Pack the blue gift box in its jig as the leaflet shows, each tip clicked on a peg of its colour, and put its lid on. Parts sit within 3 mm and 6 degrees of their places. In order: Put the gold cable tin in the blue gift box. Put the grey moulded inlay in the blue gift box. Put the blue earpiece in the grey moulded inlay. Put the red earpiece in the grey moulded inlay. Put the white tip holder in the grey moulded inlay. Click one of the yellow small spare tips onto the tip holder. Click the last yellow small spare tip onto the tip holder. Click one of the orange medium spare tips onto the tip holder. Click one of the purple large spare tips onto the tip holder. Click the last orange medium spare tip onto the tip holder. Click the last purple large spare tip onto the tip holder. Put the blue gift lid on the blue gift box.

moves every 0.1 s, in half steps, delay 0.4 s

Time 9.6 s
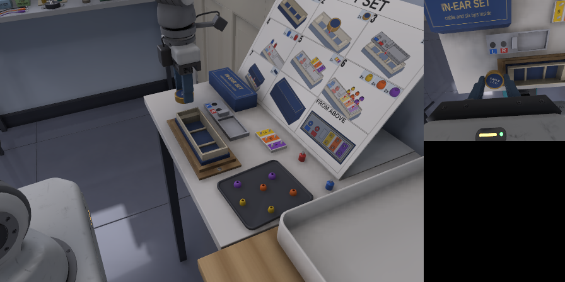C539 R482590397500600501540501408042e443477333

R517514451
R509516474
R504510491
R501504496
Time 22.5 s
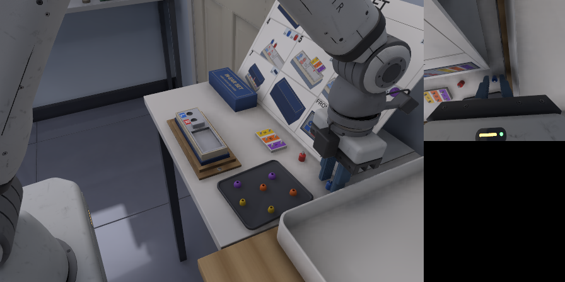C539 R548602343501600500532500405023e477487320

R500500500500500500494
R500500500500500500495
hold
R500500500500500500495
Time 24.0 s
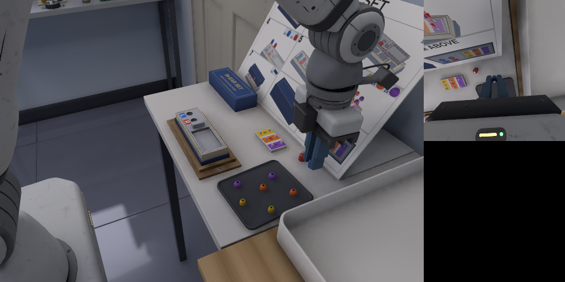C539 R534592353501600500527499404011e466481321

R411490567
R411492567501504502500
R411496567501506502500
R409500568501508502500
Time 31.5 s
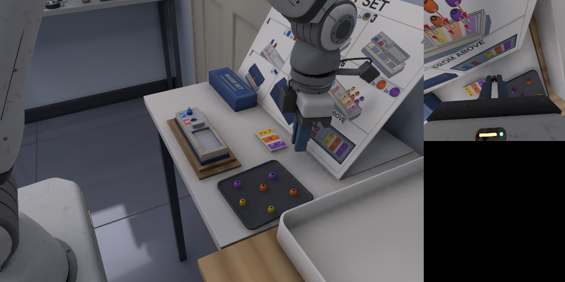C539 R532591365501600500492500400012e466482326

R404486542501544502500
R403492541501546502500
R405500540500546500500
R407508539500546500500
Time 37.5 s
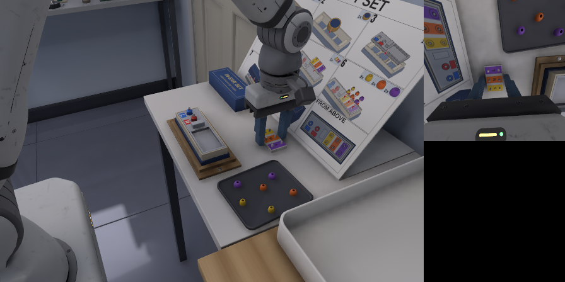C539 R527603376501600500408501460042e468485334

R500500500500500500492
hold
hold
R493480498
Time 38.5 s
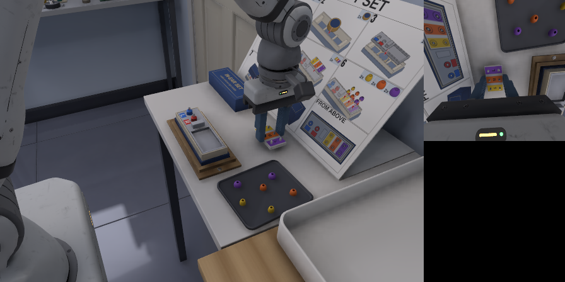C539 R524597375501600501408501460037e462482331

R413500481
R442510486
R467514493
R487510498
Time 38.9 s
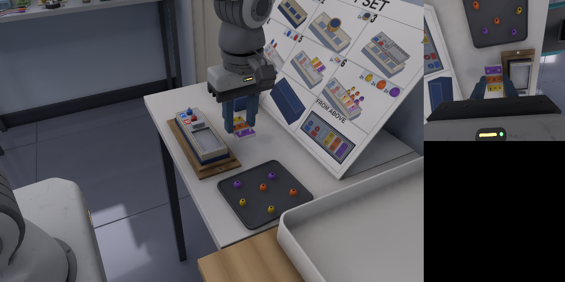C539 R504590370501600501408501460037e446474322

hold
hold
hold
R501504498497500490500
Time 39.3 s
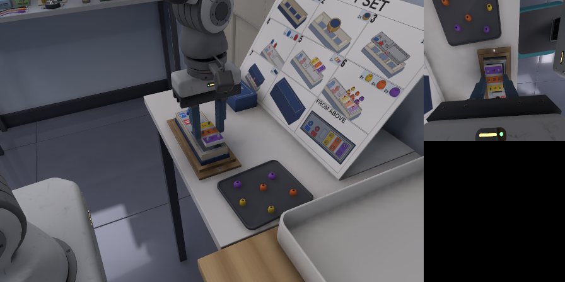C539 R494592368500600500408500460037e442473320

R501508498495500483500
R498506501496500485500
R494502502
R496502501502500506500
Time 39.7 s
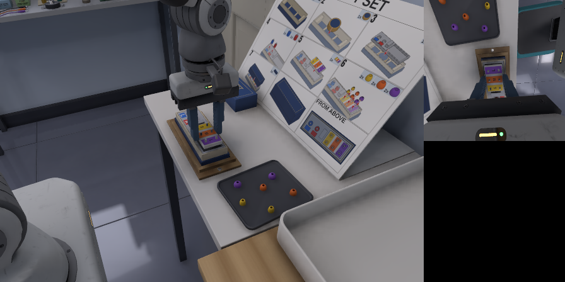C539 R494593367504600499408503460037e442473320

R498504501504500513500
R504506499504500513500
R502506499503500510500
hold
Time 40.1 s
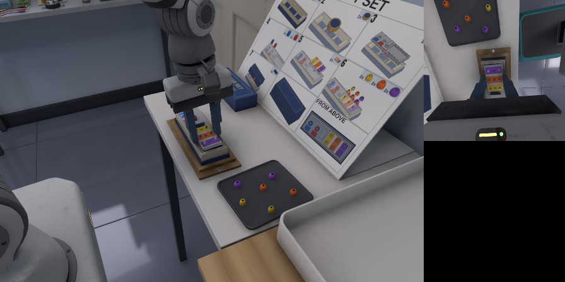C539 R493594368508600498409506460037e440473320

hold
R500500500
hold
R500500500500500500510
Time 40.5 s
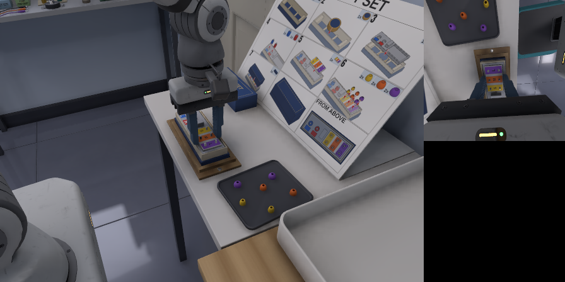C539 R493595368500600500408500460037e443474321

R500500500500500500507
hold
hold
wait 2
R502484499500504500500
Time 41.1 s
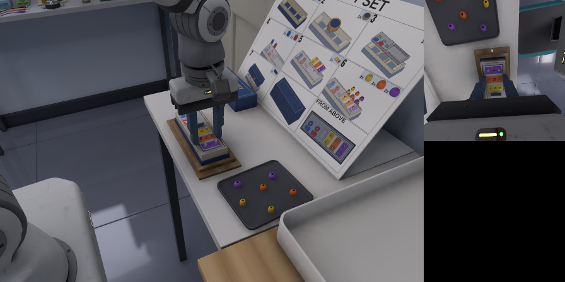C539 R493595368500600500408500460044e443474321

R504470493500510500492
R514468469502532499500
R526478440500554500492
R539492418500566500500
R542504409500566500492
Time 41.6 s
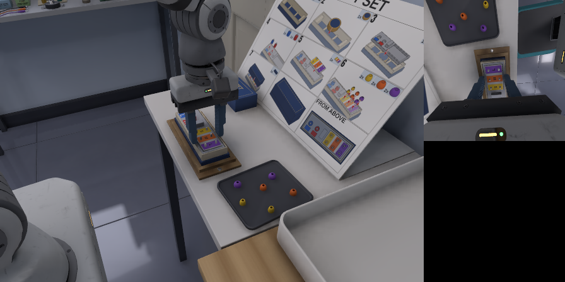C539 R494591367501600500406501465036e442473319

R544514406500564500500
R540522409498562501500
R536528423498556501500
R528532440498548501500
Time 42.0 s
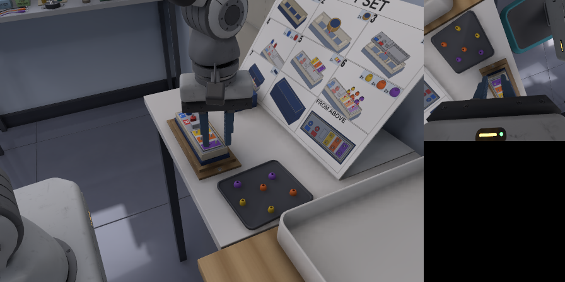C539 R501590353500600501400500504020e440472313

R518530461498536499500
R509524481498524499497
R502514493499512498497
R499506498500504500497
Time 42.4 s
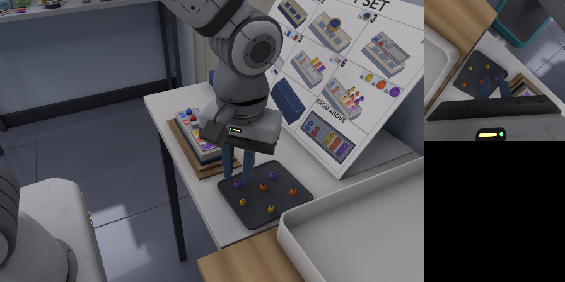C539 R509596336500600501411499546020e445473312

R500500500
hold
hold
hold
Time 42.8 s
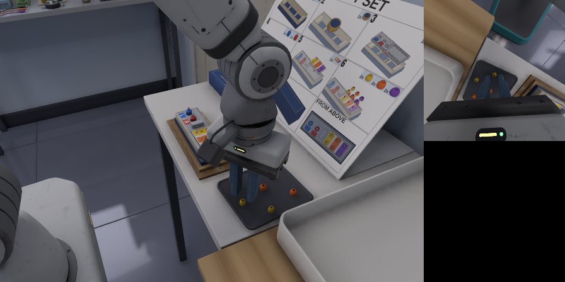C539 R509598334500600500415500552017e448473312

R500512500
R501522502
R501524502
R500516500
R499508498
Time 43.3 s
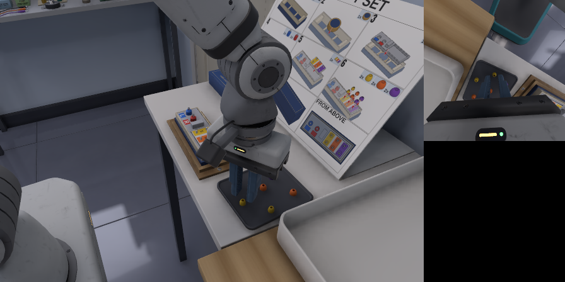C539 R509599334500600500415500552017e448474312

hold
hold
R500500500500500500493
hold
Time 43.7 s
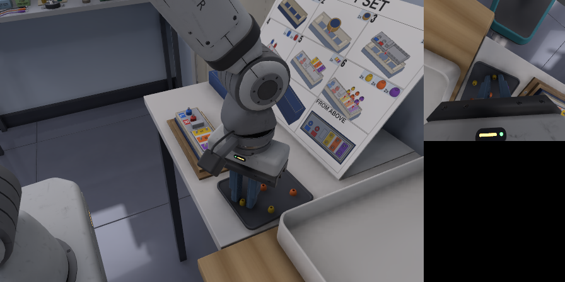C539 R509603334500600500415500552017e451475313

R500500500500500500493
R498500501500500500496
hold
hold
R500500500500500500497
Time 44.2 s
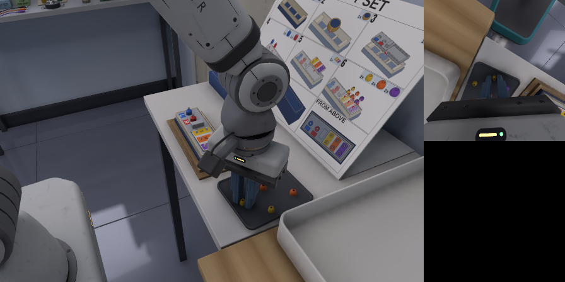C539 R509603334500600500415500552009e452475313

hold
hold
R499480504500492500500
R493460512500482500500
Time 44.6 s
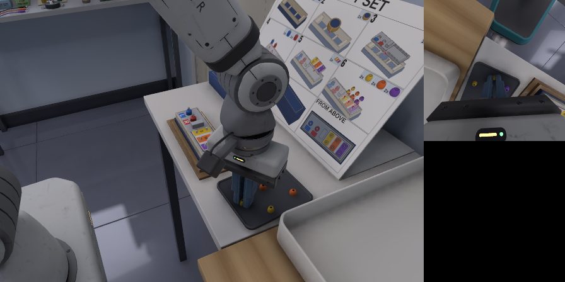C539 R509603334500600500415500552006e451475313

R478444540500464500500
R465444566500450500500
R454454586500444500500
R448466594500444500500
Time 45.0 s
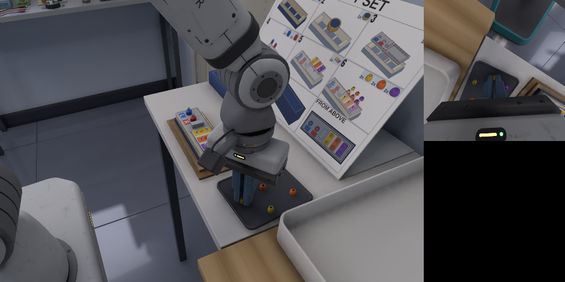C539 R509599336500600500412500547005e448474312

R446480599501442502500
R446490599501440502500
R452502591501442502500
R460510576502448501500
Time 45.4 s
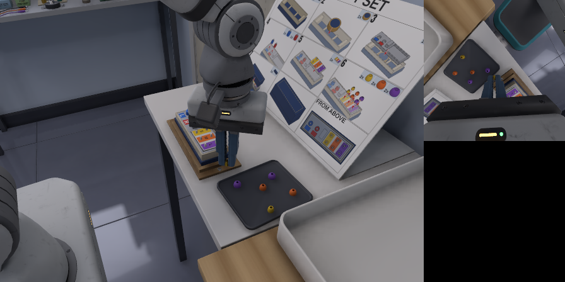C539 R498589354501600499400501507005e439472313

R475516551502460501500
R487518527502472499500
R495512510500486500500
hold
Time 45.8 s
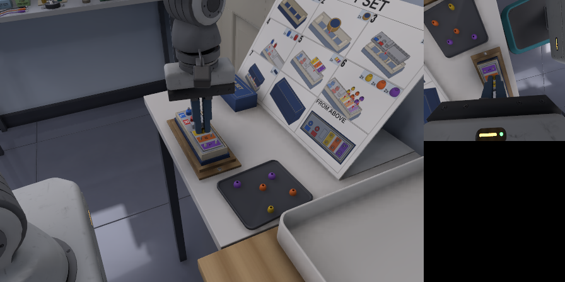C539 R490589369501600499404501472005e439472318

hold
hold
R499504498
R499506498502500499500
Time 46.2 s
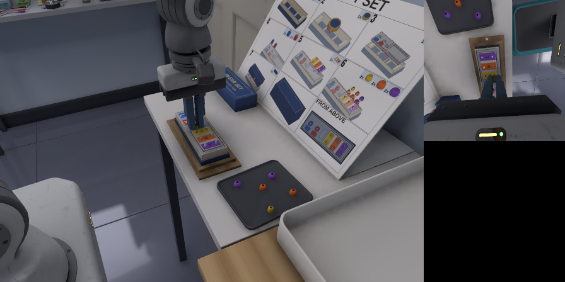C539 R488591373501600500408501460007e440473320

R500512500
R500514500
R500516500
R500516500
hold
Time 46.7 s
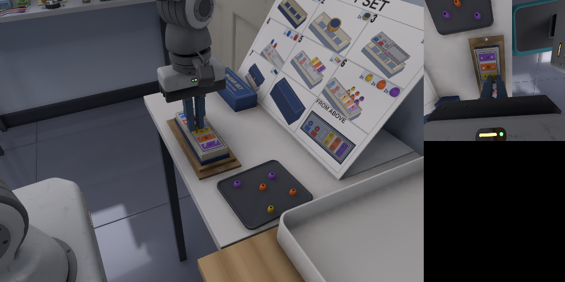C539 R488592373501600501408501460008e440473320

hold
R500500500
R500494500
R500494500
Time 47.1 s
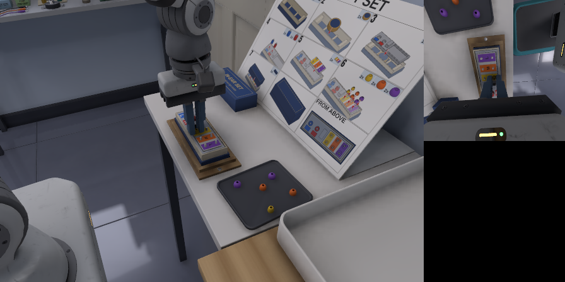C539 R488594373501600501408501460008e441473322

hold
hold
hold
R500502500
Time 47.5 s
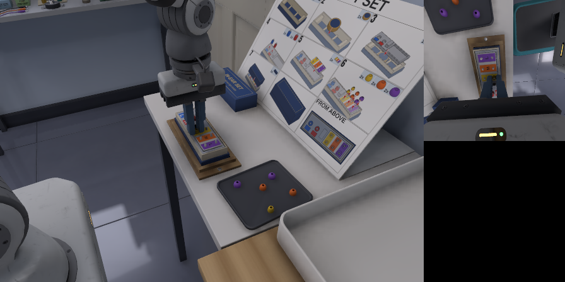C539 R488593373501600501408501460008e441473321

R500504500500498500510
R500504500500498500504
R500502500500500500500
hold
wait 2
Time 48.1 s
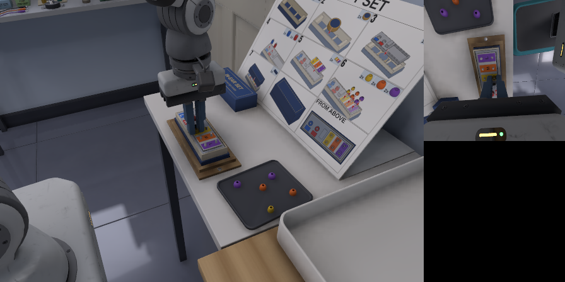C539 R488594373501600501409501460016e441473321

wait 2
R501482498
R507466490500498500506
R528462461
R549474434500496500500
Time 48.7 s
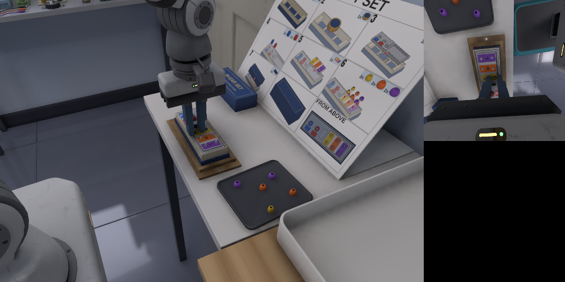C539 R488594373501600501408501460012e441473321

R561488416498496501500
R564498411498496501500
R566508410498496501500
R566514410500496500500
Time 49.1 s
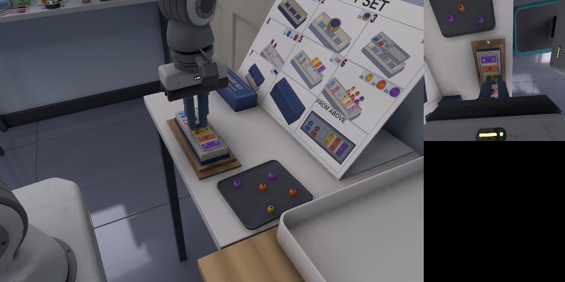C539 R493588366501600501409501458018e439472316

R566520410499494498500
R564524413
R557530423498496499500
R545536439498496501500
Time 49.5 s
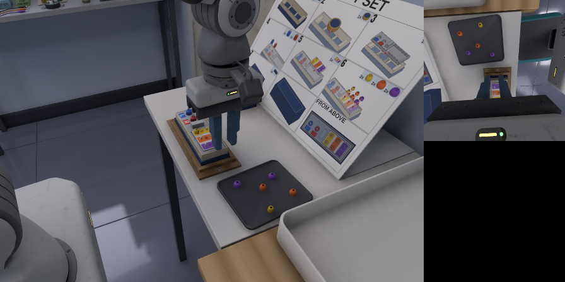C539 R507589348500600501410500456018e443472313

R528534461
R515528479
hold
R501506498
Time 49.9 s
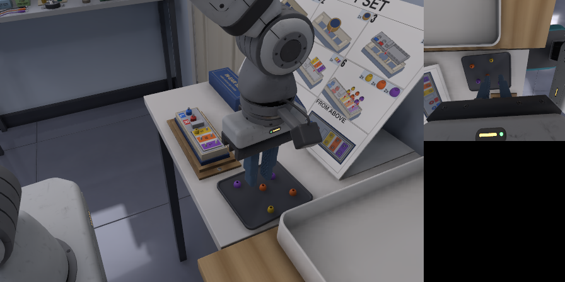C539 R517593334500600501411501453018e452474312

hold
hold
R500512500
R498522501
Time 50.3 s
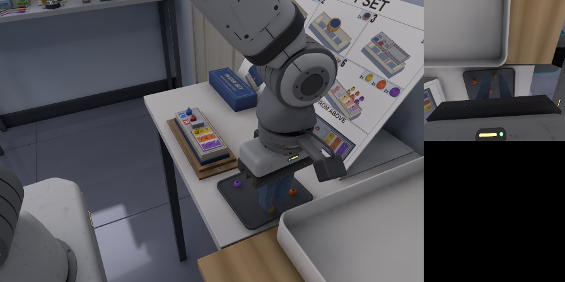C539 R520598330500600500412500453018e455476312

R498524501
R500516500
R500508500
hold
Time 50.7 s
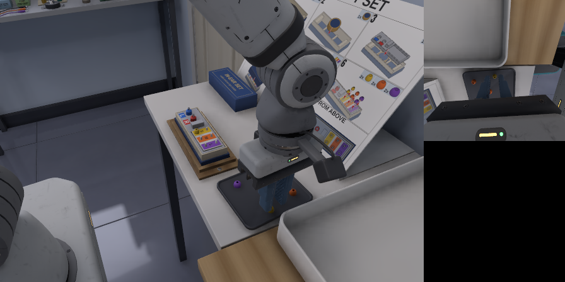C539 R520600330500600500412500453018e457476312

hold
R500500500500498500492
hold
hold
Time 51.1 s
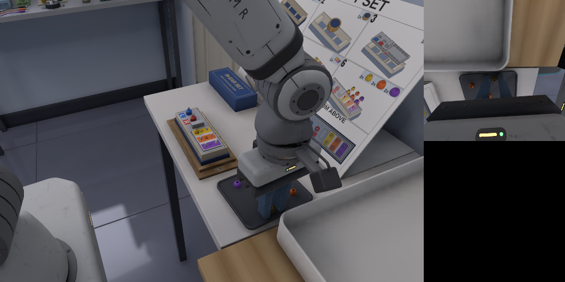C539 R520603330500600500412500453018e458477313

R500498500500500500496
hold
R500500500500500500497
hold
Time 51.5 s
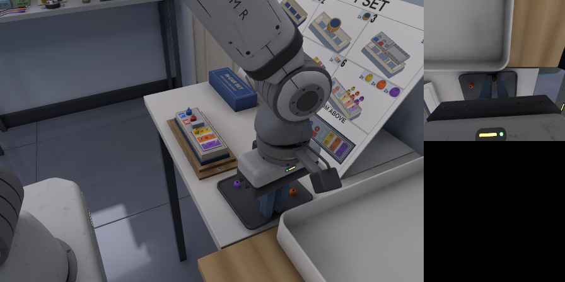C539 R520603330500600500412500452010e459477313

R499500498500500500497
hold
hold
hold
